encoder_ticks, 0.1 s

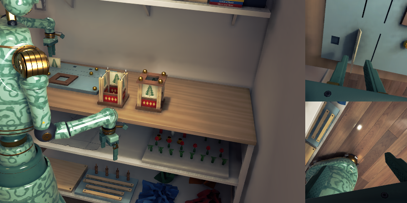R joints 6 -1 11 102 136 123 126, 371 -297 681, 0 0 -100, 0 -100 0, 110. L joints 89 74 -93 61 122 -93 -37, 453 626 898, 1 0 -100, -78 -62 0, 32. Torso joints 306. Base. Camera -242 -1365 1625, 56 68 -47, 79 -61 6
2114,2033,2176,3209,3601,3449,3480,110,3062,2892,985,2746,3433,994,1627,32,306,0,0,2048

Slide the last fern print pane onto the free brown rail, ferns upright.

2114,2033,2176,3208,3601,3449,3480,110,3054,2887,985,2739,3431,1003,1619,32,306,0,0,2048
